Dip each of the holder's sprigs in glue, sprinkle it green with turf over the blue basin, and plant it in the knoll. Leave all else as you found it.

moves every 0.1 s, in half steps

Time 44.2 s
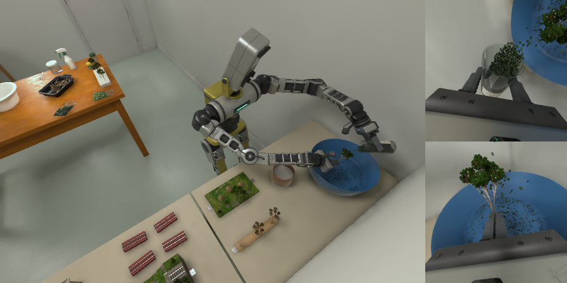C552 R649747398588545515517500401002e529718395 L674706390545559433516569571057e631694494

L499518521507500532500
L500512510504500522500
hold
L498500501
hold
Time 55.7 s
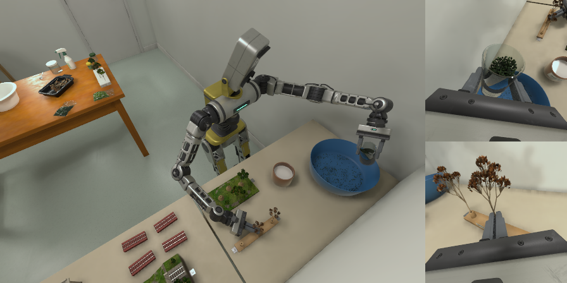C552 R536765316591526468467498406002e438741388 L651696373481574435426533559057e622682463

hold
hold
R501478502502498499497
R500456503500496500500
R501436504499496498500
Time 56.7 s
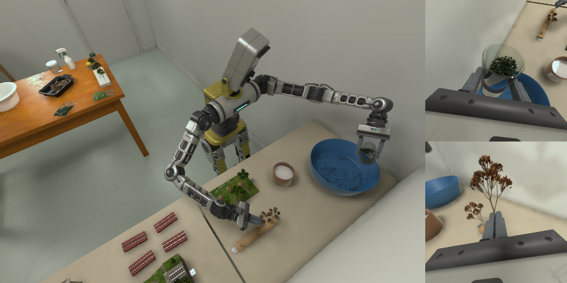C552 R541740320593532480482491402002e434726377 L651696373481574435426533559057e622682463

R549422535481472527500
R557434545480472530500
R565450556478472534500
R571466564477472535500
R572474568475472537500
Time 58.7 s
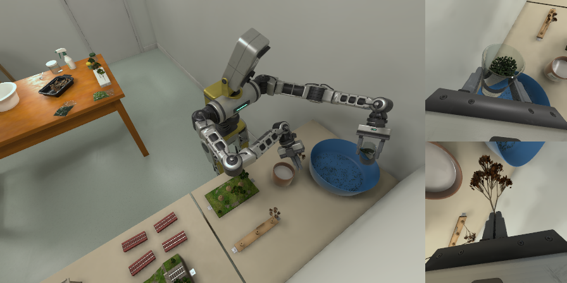C552 R588721376543566438583445498002e507692366 L651696373481574435426533559057e622682463

R509510526455474514500
R505510524457472513500
R501510522457472513500e514482509
R497508520455472514500e510476507
R495508519456472515500e510476507
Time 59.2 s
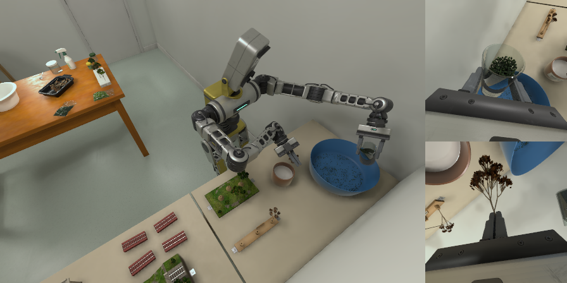C552 R589724382554542427584464541002e512687369 L651696373481574435426533559057e621682463

R490508517456472515500
R488506517458472514500
R485510516461474515500
R488506511470480513500
R490502507479488509500e504482505
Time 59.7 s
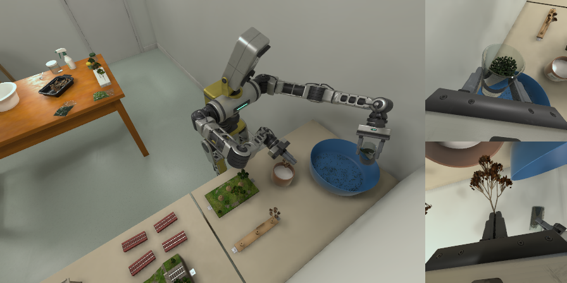C552 R586726386567523430573495568002e513682370 L651696373481574435426533559057e622682463

R494500505490494503500
R498500501
hold
hold
R500518500
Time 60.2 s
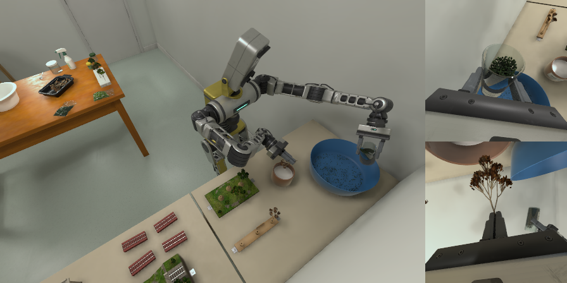C552 R585726387569521431571499570002e513681371 L651696373481574435426533559057e622682463

R500538500
R500554500
R500562500498498501500e514534509
R500566500e512536509
R500564500e509542508
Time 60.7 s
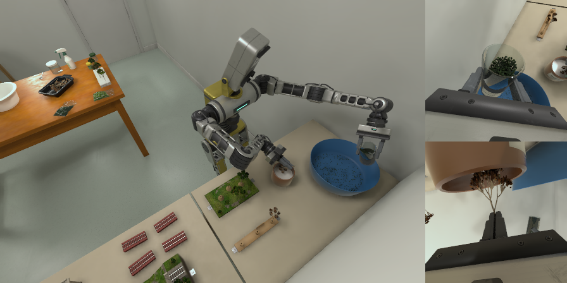C552 R585738387569521431571500571002e516690372 L651696373481574435426533559057e622682463

R500554500e508532507
R500536500
R500518500
R500502500
R500476500
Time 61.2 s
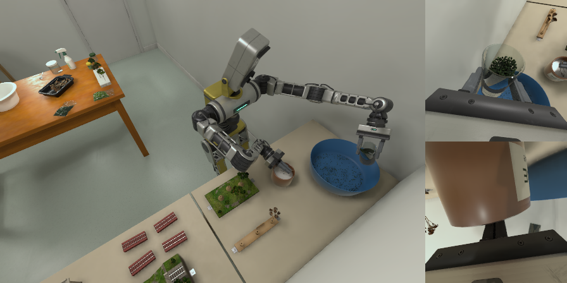C552 R585749387569521431571500571002e517695374 L651696373481574435426533559057e622682463

R500452500500498500500
R500438500e489456488
R499432498501500502500e488450491 Le500500500
R499430498504500502500e482450489
R498436494507500502500e474456485
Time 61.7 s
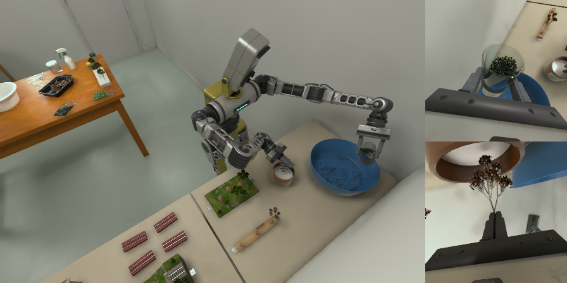C552 R585733386570523432570500571002e513684371 L651696373481574435426533559057e622682463

R496450485518504507500e467460483
R496468478527506509500e459470479
R496486478532506509500e460486480
R499500478533508507500e463492481
R501504479533508507500
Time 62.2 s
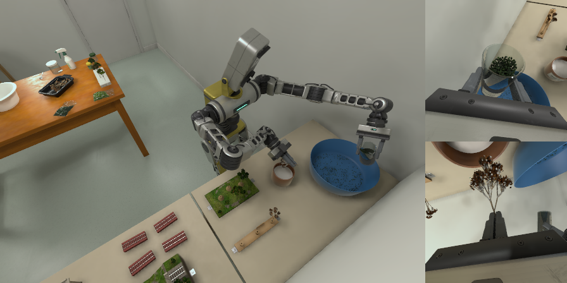C552 R584725381564544436574488566002e503677365 L651696373481574435426533559057e622682463

R502506483535508506500
R502510483534510505500
R504512485534512505500
R505512486534512505500
R506512488532512503500
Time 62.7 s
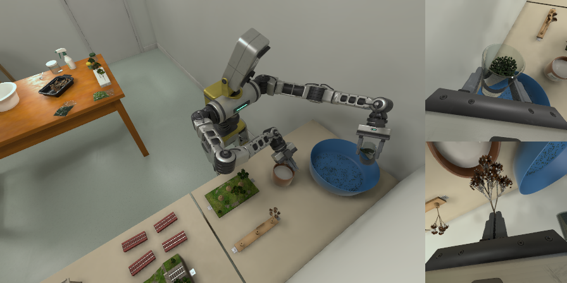C552 R585728377555566449581473552002e498680362 L651696373481574435426533559057e622682463

R508512491531512501500
R510512493531514501500
R512512496533514500500e503510500
R517510500534516499500e507506502
R526510505539518498500e510516503
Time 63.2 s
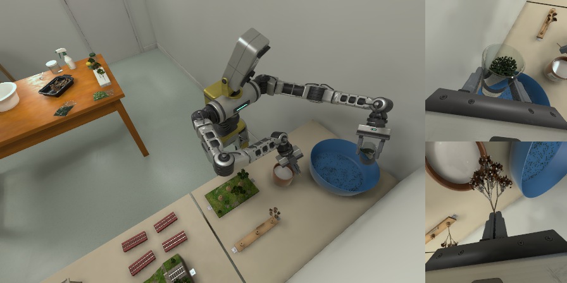C552 R588731375549580464587461530002e497683362 L651696373481574435426533559057e622682463

R536510511545520496500 L501500502
R544510515548524494500 L508504504500502493500
R550510517550526493500 L516508511500504483500
R553510520548526491500 L524514515499508476500
R556510521547528489500 L529516518500508470500
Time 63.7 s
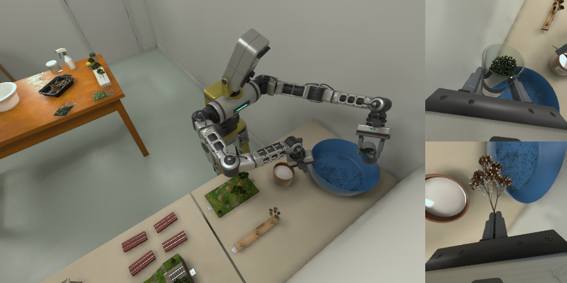C552 R599733379547587489587452494002e504691365 L653697375486575436431539561057e623684466

R559512521546530491500 L530518520500508467500
R561512521546530491500e537530525 L530518523500510467500
R563512523543530487500e534528525 L527516522500510467500
R564514522542532486500e532528526 L527516522500510467500
R564516522542532486500 L524516522501510469500
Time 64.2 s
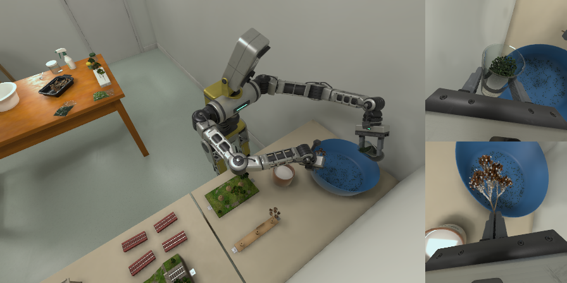C552 R617737386557581514573458446002e514700372 L662702381506577436454559567057e628688475

R566516520542534486500 L524514522501510469500
R566518520541534484500 L523514523502512466500
R569518521540536483500 L523514523502512466500
R569520521538536481500 L520516523503512468500
R566522520538536481500 L519514521503512470500
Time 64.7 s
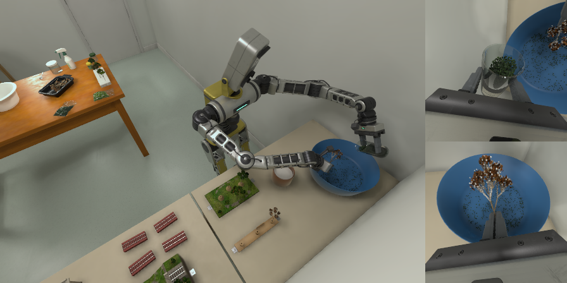C552 R636742392574564521544478413002e523709382 L668707387523574436482568571057e630691485

R560522522535534481500 L517512522503512470500
R551522524531530481500 L514512522503512470500
R541518521524524485500 L510510517502508476500
R529512515517516490500 L507508510502506486500
R514506509509508496500 L504502505501504492500
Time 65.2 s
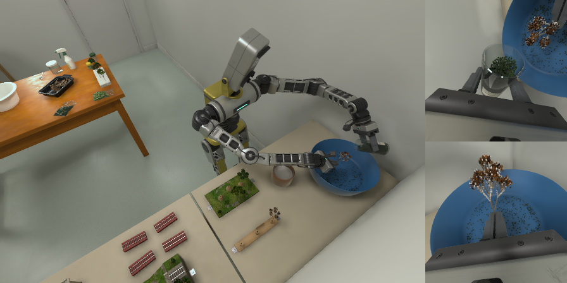C552 R648748397587547516519498402002e529716394 L671710392534568435504568574057e631694493

R504502502
hold
hold
hold
hold
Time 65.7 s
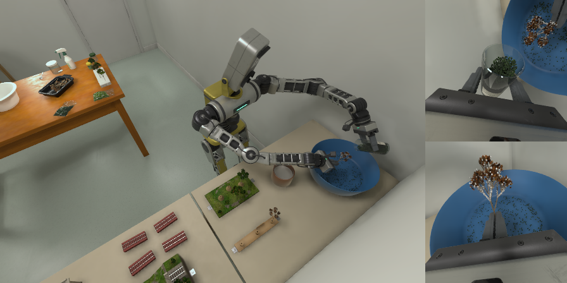C552 R649748398587547516518500402002e529716395 L671710392534568435506567574057e631694493

hold
L498492484496500485500
L494482472494500469500
L487480472493500465500
L483480480495500466500
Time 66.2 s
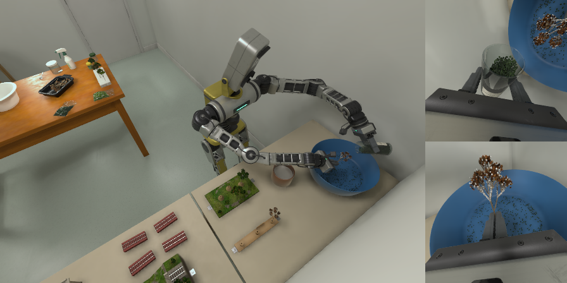C552 R649748397587547516518499402002e529716395 L670707388546559433518567572057e631694493

L477488493496500478500
L477496500
L516500498
L551500491
L526500495
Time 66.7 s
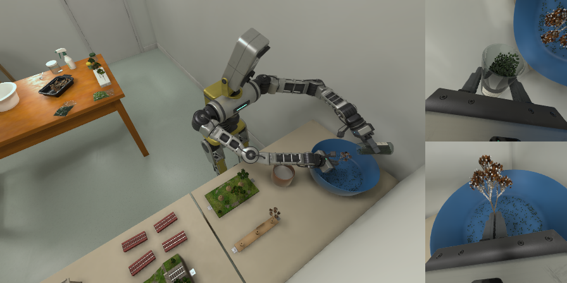C552 R649748397587547516518499402002e529716395 L672705386551553432524567571057e631695492

L486498505499500498500
L507498510
L544500505
L522500509500500500500
L479498519
